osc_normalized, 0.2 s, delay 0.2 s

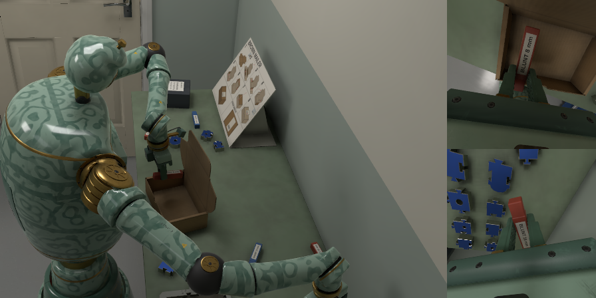R 509 -598 109, 9 -9 -99, 97 24 6, 21. L 308 70 114, 10 -1 -99, -2 -100 0, 20. Base. Camera -109 -1146 1245, 36 70 -62, 91 -41 8

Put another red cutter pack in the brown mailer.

[-0.140, 0.288, 0.003, 0.018, -0.007, -0.244, 0.72, 0.007, -0.004, -0.240, 0.002, -0.108, 0.000, 0.74, 0.000, 0.000, 0.000]
